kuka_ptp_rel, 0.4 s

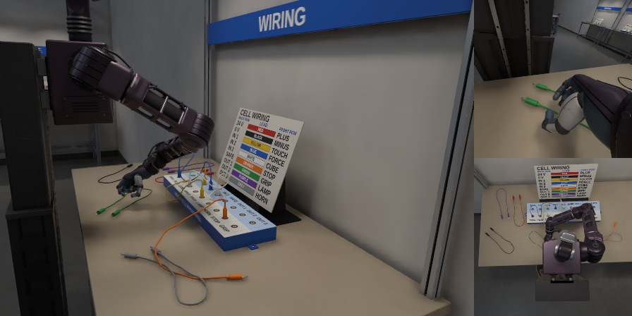R joints 60 7 -116 97 -74 60 131, 162 43 46, -33 -39 -86, -76 65 0, 12, tips 14 22 91, 14 57 92, 5 37 63, -8 34 56, -18 33 51. Torso joints 781. Base. Camera -1 -1114 481, 43 87 -25, 90 -44 3

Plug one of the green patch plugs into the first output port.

PTP_REL {A1 -1.51, A2 1.15, A3 -1.59, A4 1.46, A5 -2.11, A6 -2.31, A7 1.11}
GRIP(11.6)
